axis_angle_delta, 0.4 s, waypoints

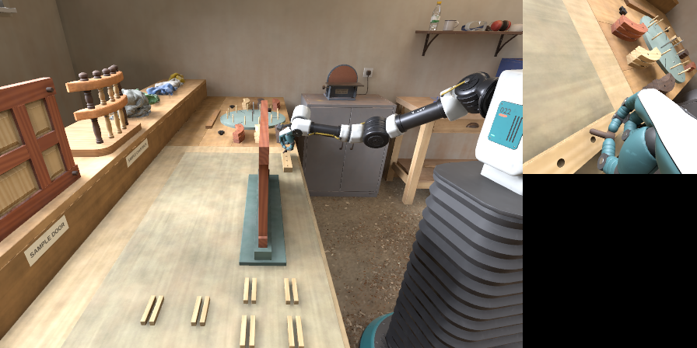R 472 -679 69, -13 -5 -99, 36 -93 0, 2, tips 18 34 106, 18 59 107, 7 44 65, -10 42 58, -22 41 52. Base. Camera 837 611 598, -16 -88 -44, -98 18 1

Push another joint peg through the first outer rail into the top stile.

position: 0.4 2.6 1.1; rotation: 0.40 -0.36 -0.84 7.4; gripper: 0.0; thumb: 0.0 0.1 -0.1; index: 0.0 -0.1 -0.1; middle: 0.0 0.0 0.2; ring: 0.0 0.0 0.1; little: 0.1 0.0 0.1
base: 0.0 0.0 0.0
